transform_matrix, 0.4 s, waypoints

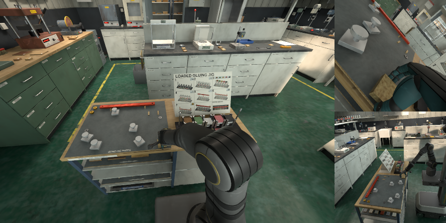R 438 141 22, 0 0 -100, 100 9 0, 56, tips 13 5 104, 18 74 105, 3 73 105. Base. Camera 23 151 632, 74 -8 -67, -10 -99 0
matrix: -0.085 0.996 0.000 0.438 0.996 0.085 0.002 0.141 0.002 0.000 -1.000 0.022; gripper: 0.056; thumb: 0.013 0.005 0.104; index: 0.018 0.074 0.105; middle: 0.003 0.073 0.105
base: 0.000 0.000 0.000

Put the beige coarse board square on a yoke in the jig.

matrix: -0.084 0.996 -0.001 0.437 0.996 0.084 0.006 0.141 0.006 -0.001 -1.000 0.022; gripper: 0.046; thumb: 0.013 0.011 0.104; index: 0.018 0.069 0.105; middle: 0.003 0.068 0.105
base: 0.000 -0.001 0.000
